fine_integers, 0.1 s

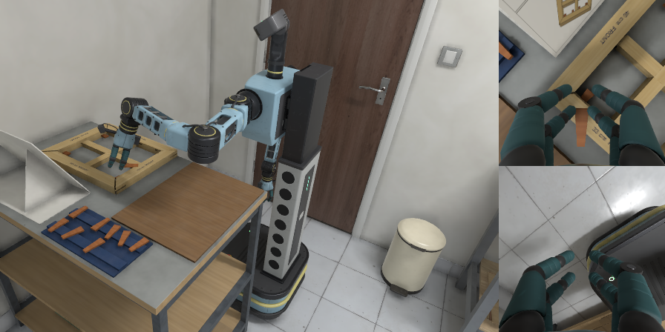R 149 -281 373, 0 0 -100, -83 56 0, 20, tips 19 -18 131, 19 18 131, -19 18 131, -19 -18 131. L 380 527 935, 27 24 -93, 67 -75 0, 27, tips 19 21 131, 19 -22 131, -19 -16 132, -19 16 133. Base. Camera -518 1255 1634, 39 -75 -53, -86 -50 8
14943,-28079,37314,14726,-27710,-37,1968,1857,-1786,13129,1857,1802,13127,-1857,1801,13127,-1857,-1799,13128,38027,52670,93461,-27681,-10542,-5138,2681,1856,2146,13107,1857,-2156,13122,-1857,-1643,13246,-1857,1633,13254,0,0,0

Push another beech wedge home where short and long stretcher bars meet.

14928,-28057,37327,14732,-27720,-39,1982,1857,-1803,13133,1857,1804,13154,-1857,1804,13154,-1857,-1804,13155,40822,46285,93123,-28624,-8569,-5472,2661,1857,2146,13105,1857,-2094,13112,-1857,-303,12801,-1857,280,12800,-8,-4,-1
